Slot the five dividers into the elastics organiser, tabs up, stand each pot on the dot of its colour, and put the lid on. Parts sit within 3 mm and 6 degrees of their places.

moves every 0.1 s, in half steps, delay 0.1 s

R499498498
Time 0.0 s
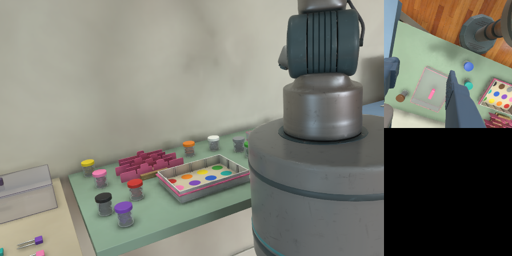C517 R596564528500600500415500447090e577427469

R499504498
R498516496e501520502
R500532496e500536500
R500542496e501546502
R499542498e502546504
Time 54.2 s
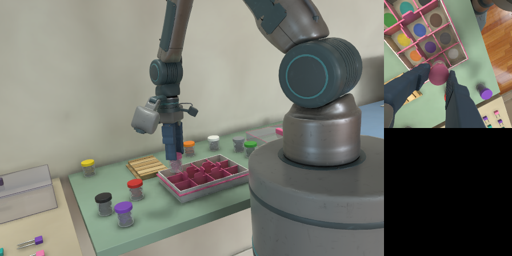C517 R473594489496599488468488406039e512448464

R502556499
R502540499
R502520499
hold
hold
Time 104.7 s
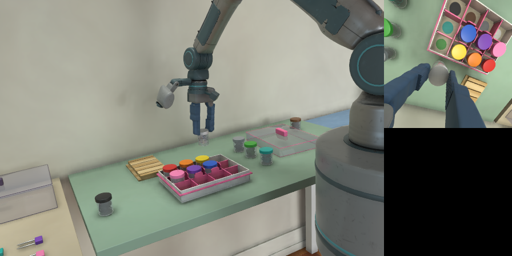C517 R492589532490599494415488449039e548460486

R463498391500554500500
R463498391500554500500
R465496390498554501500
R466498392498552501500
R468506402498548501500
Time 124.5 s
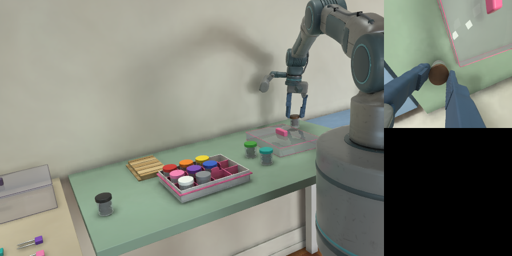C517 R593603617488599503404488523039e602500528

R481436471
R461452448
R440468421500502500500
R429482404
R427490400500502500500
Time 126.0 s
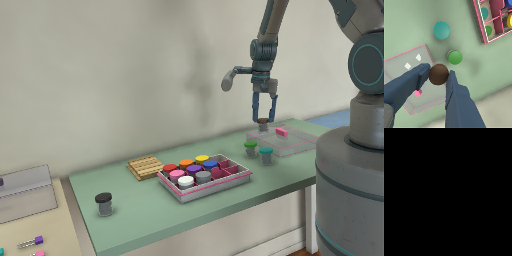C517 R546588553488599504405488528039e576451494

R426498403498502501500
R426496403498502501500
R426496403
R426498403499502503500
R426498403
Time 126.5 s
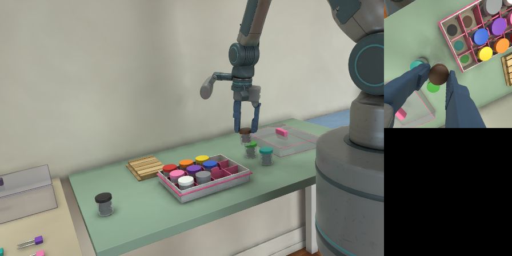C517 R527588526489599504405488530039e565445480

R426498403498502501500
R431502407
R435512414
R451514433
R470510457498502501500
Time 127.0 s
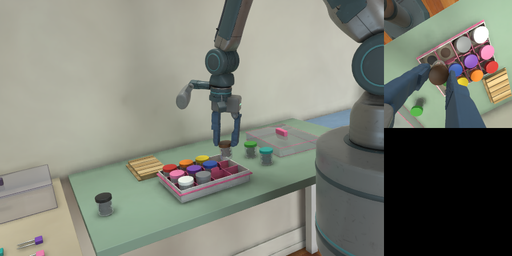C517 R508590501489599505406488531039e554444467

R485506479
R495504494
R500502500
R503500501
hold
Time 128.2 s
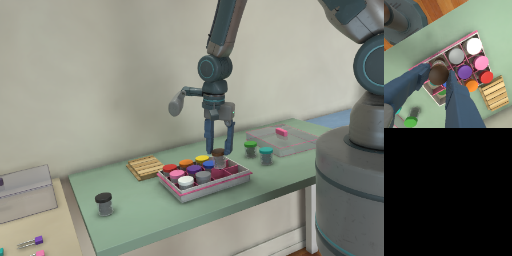C517 R504592495489599504406488532039e550445466

R503522501
R501546502
R501558502501500502500
R502556499
R504540498
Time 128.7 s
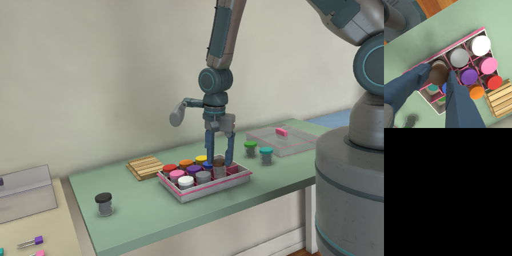C517 R503603495488599504406488532039e545451470

R504520498
hold
R502498499
hold
R502498499
R502498499500498500514
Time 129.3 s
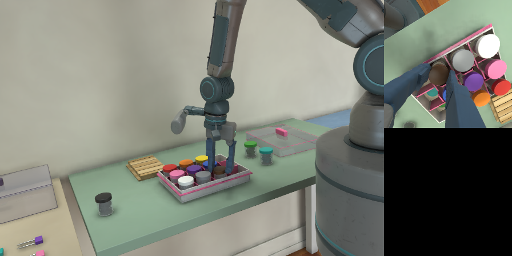C517 R503607495488599504406487532039e541455472

hold
R503498501500500500500
hold
R502494499
R500484500
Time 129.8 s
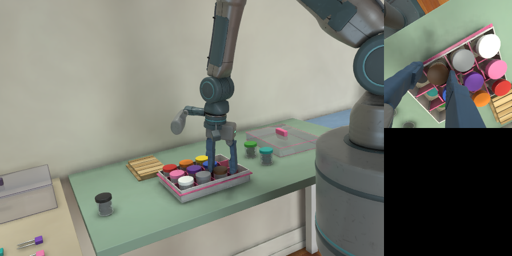C517 R503607495488599504406487532053e541455472

R495474498500498500500
R480466492500490500500
R460464482500478500500
R424472469500460500500
R395482456500444500500
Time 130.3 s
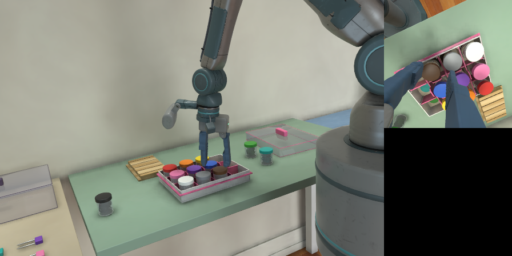C517 R497600493488599503403488520053e542452468

R384492451500438500500
R384496451498438501500
R384498451499438503500
R385498450499438503500
R385498448499436503500
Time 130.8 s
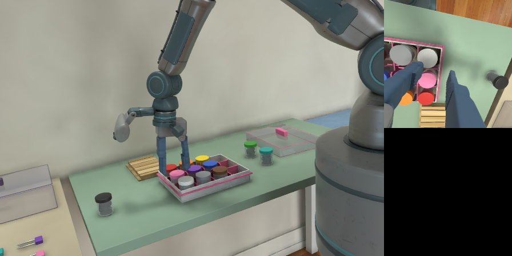C517 R465599479489599496408489463053e530459460

R384498451498436501500
R384498451498438501500
R386500452499440503500
R394508455499442503500
R407514462499450503500
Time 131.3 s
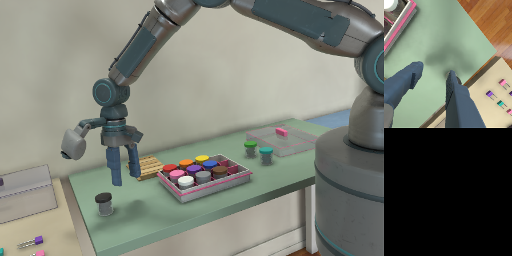C517 R434599465494599491444489418053e515477453

R436514474499466503500
R465508484499480503500
R488504495
R499504498498498501500
hold
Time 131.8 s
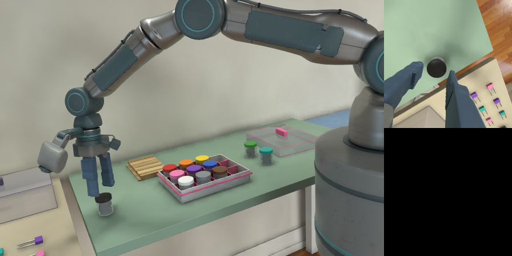C517 R421603460496599489464488407053e506492450

hold
hold
R505504497
R510510497501500502500
R508512498
R504512498
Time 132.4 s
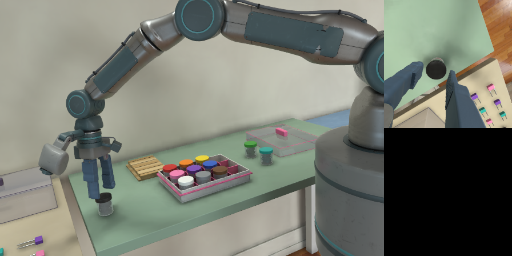C517 R422605460495599488464487407053e506493451

R503514501
R506516504
R506508504
hold
hold
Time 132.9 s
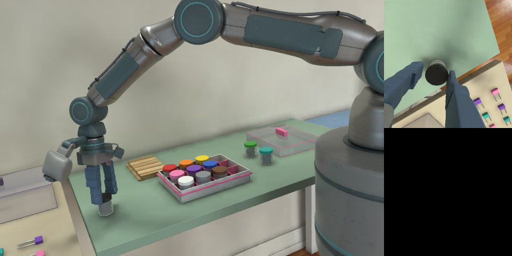C517 R422609460495599488465488407053e506495451

hold
hold
R502496499500500500481
hold
hold
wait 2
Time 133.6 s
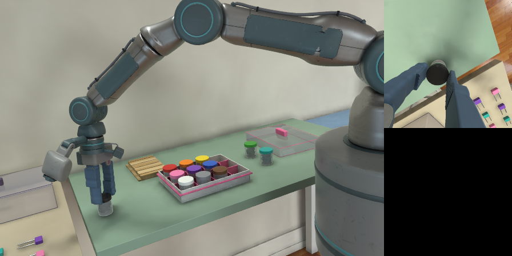C517 R422609460495599488464488407043e506495451

hold
R503488501
R503474501
R502452499
R504432498
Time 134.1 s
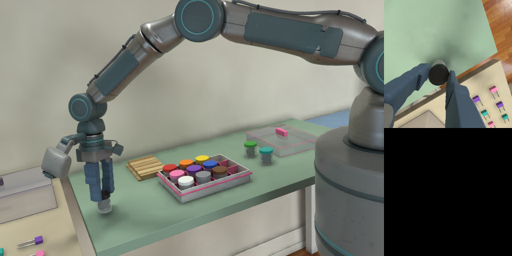C517 R422605460495599488464488407039e506494451

R514426502
R534436510
R564452521
R598468531
R620482538500498500500
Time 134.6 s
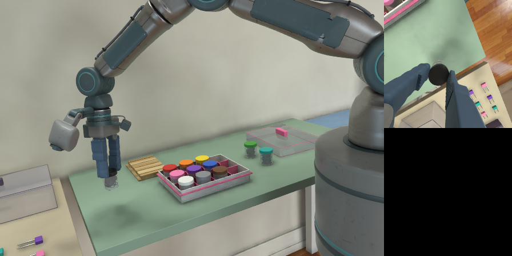C517 R432590464495599489465487407039e513478451

R625492540
R624496541501498497500
R623498539
R624498541
R625498540499498498500
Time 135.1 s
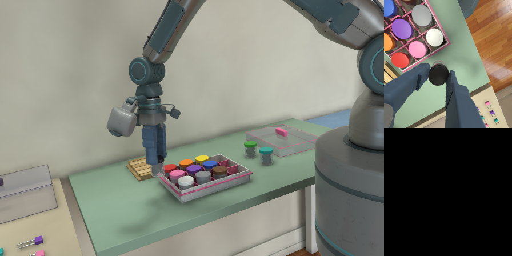C517 R464589475494599489466487407039e530458457

R625498540
R624498541501498497500
R624498541
R624498541501498497500
R618502539
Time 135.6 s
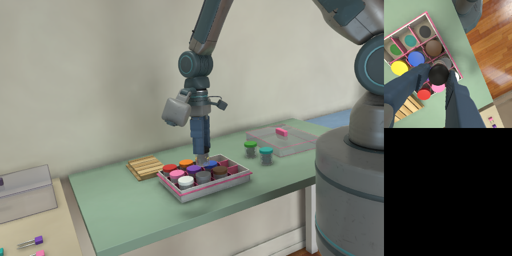C517 R498589487495599488467487406039e546448464

R607512536
R586516528
R555512520
R527506509
R510506502
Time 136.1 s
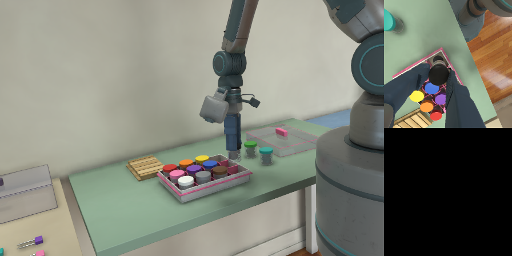C517 R520592495495599488467487406039e556444471

R503504501
R500502500500498500500
R502498499
hold
hold
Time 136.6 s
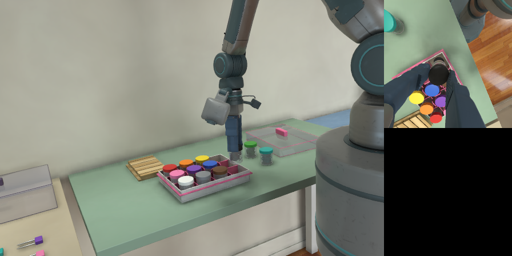C517 R520593495496599488468488406039e556445472

R500522500
R498548501
R498560501
R500556500
R502538499
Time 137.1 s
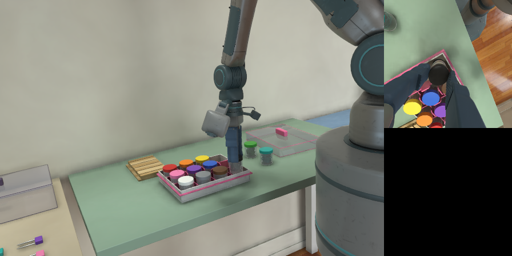C517 R520603496496599488468487406039e551451477

R502520499
R504506498
hold
hold
hold
R500498500500500500514
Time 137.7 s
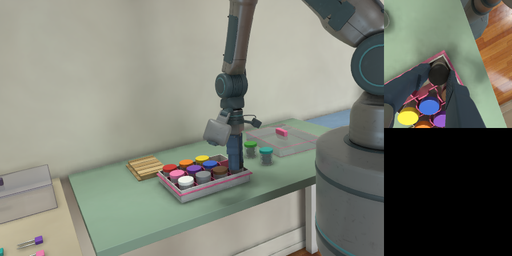C517 R520608495496599488468487406039e548455480

hold
hold
hold
R503490496
R502478495
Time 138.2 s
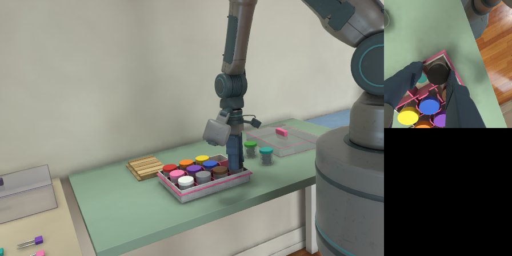C517 R520608495496599488468487406053e548455480

R508468503
R521462516
R541464537500502500500
R563474558
R576486571500502500500
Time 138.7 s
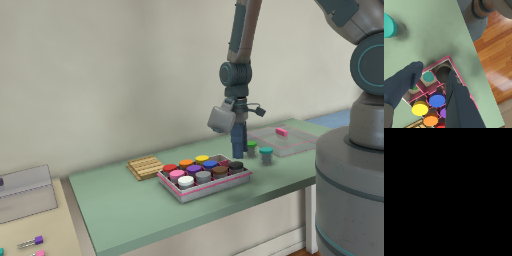C517 R525599501496599488468488406053e555449478

R580494574500504500500
R576504571
R571514565502504499500
R556516550
R536510531
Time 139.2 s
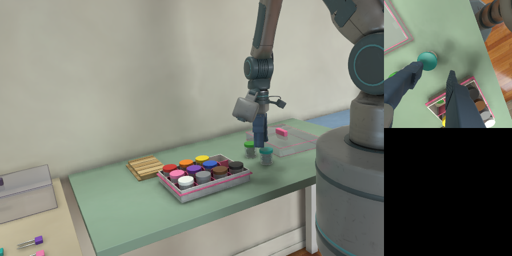C517 R545600520494599488465487407053e568451490

R518508513
R504506504
hold
R499500498
hold
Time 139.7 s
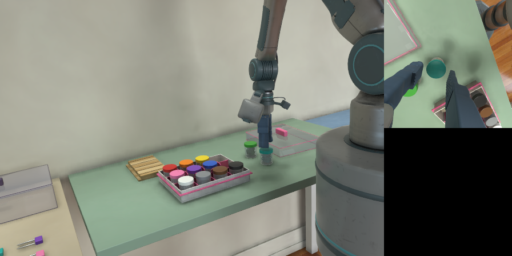C517 R548602524495599489465488407053e570453493

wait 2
R502498499
R502500499
R502510499
R503522501
R504524503
R504518503
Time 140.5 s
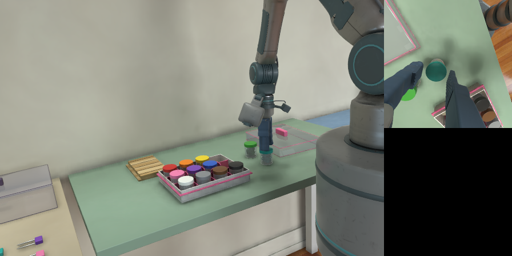C517 R549606524495599489465488407053e570455495

R503508501
hold
hold
R501498497
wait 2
R499498498
hold
R499498498
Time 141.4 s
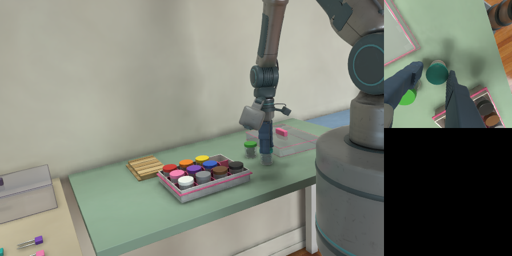C517 R549608525495599489465488407053e569457497

hold
hold
R501498497500500500481
hold
hold
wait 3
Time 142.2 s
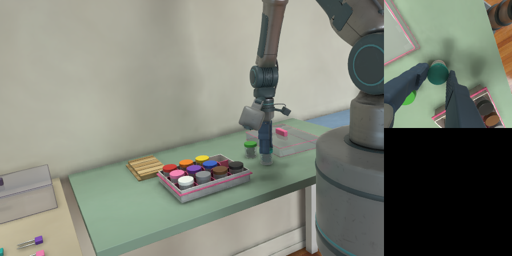C517 R549608525495599489465488407041e569457497

R499490498
R499474498
R501454497500500500494
R501434497
R493430495
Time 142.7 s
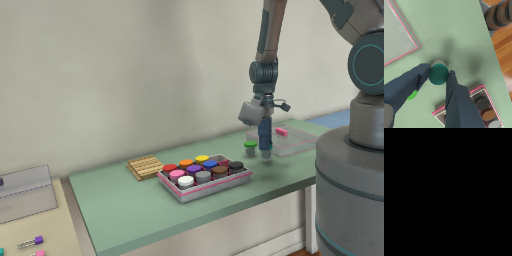C517 R549603524495599489465488407039e570453494

R477440489
R452456480
R423470467500498500500
R408482459500496500500
R404492456500496500500
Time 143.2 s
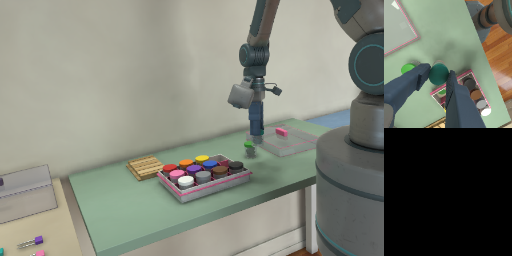C517 R539589520496599489465488407039e569445483

R410504458498496501500
R417514464499496503500
R436516470
R459510480
R481506489
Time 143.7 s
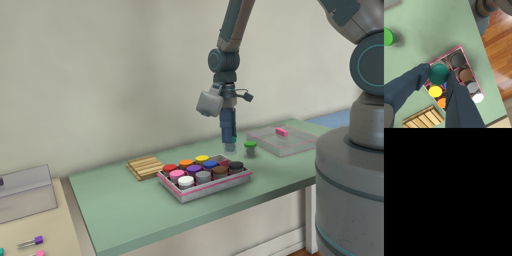C517 R516591510497599489468488406039e556448478

R496504496
R502504499
R503500501
hold
hold
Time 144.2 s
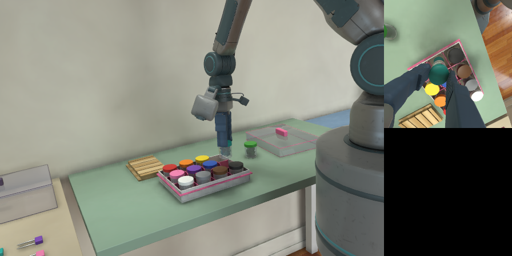C517 R513592508496599488468488406039e554450478

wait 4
R503498501
hold
hold
hold
R502520499
R502544499
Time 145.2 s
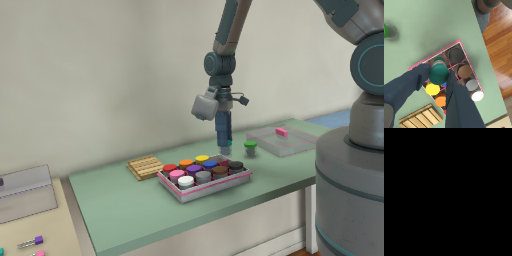C517 R513593509496599488468488406039e554450478

R502558499
R502556499
R504540498
R504520498
R502506499
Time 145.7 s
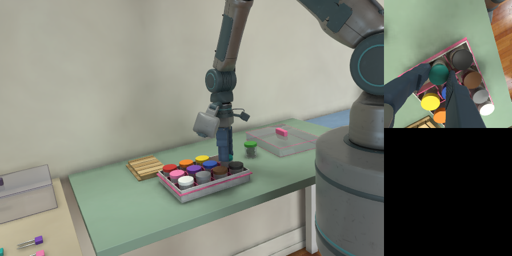C517 R513606509496599488468488406039e548458484

hold
hold
hold
R501498497500500500514
hold
